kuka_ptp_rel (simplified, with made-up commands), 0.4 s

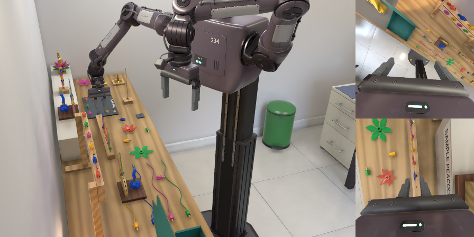R joints 62 97 -119 73 -29 37 15, 220 -622 142, 18 30 -94, 88 -48 1, 26. L joints 149 27 -127 103 -75 48 156, 451 145 559, 0 0 -100, 0 -100 0, 110. Torso joints 924. Base. Camera 1202 837 1083, -63 -59 -50, -68 73 0

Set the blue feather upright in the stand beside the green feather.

R: PTP_REL {A1 -2.68, A2 -6.14, A3 -6.10, A4 -2.76, A5 12.16, A6 0.16, A7 8.17}
L: PTP_REL {A1 0.07, A2 0.05, A3 0.12, A4 0.17, A5 -0.02, A6 -0.01, A7 0.16}
